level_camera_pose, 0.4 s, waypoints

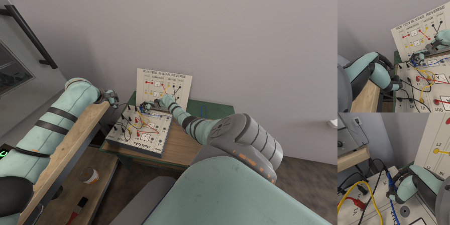R -165 599 529, -68 47 -56, -59 9 80, 1, tips 14 29 90, 17 47 92, 6 38 53. L -230 410 401, 30 95 7, 24 0 -97, 11, tips 14 -22 90, 14 -57 92, 6 -36 62. Base. Head -46 46. Camera 698, 4 75 66, 100 -5 0
R459650382432547444441509580001t500500500i500500500m500500500 L442602350530595507524500403011t500500500i500500500m500500500 B500500500 E500500

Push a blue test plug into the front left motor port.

R459651382432548444441510580000t503518490i503483488 L442603350530595507525500403011
